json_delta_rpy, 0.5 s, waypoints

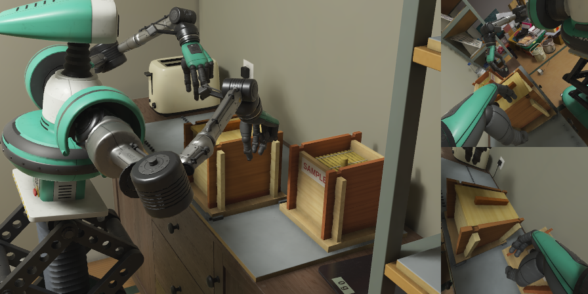R 417 -249 228, 0 1 -100, 83 56 0, 27, tips 15 26 124, 24 68 125, 6 67 125, -10 40 66, -22 39 59. L 401 82 284, 0 -5 -100, 4 100 -5, 70, tips 15 -4 125, 24 -89 125, 6 -90 126, -10 -40 66, -21 -39 59. Base. Camera -234 -1419 842, 39 82 -41, 90 -43 0

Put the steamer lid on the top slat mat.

{"right": {"position": {"x": 0.1, "y": 0.3, "z": 0.1}, "rotation": {"roll": -0.1, "pitch": 0.0, "yaw": 0.0}, "thumb": {"thumb_x": -0.3, "thumb_y": -0.6, "thumb_z": 0.0}, "index": {"index_x": 0.0, "index_y": -0.5, "index_z": 0.0}, "middle": {"middle_x": 0.0, "middle_y": 0.3, "middle_z": 0.0}, "ring": {"ring_x": 0.0, "ring_y": 0.1, "ring_z": 0.0}, "little": {"little_x": 0.3, "little_y": -0.1, "little_z": -0.4}}, "left": {"position": {"x": -11.7, "y": 34.3, "z": -10.9}, "rotation": {"roll": 0.3, "pitch": 0.5, "yaw": -0.2}, "thumb": {"thumb_x": 0.1, "thumb_y": 0.6, "thumb_z": 0.0}, "index": {"index_x": -0.2, "index_y": 0.1, "index_z": 0.0}, "middle": {"middle_x": -0.1, "middle_y": 0.1, "middle_z": 0.0}, "ring": {"ring_x": 0.0, "ring_y": 0.0, "ring_z": -0.5}, "little": {"little_x": 0.5, "little_y": -0.1, "little_z": -0.8}}, "base": {"forward": -0.1, "left": 0.0, "turn_left": 0.0}}
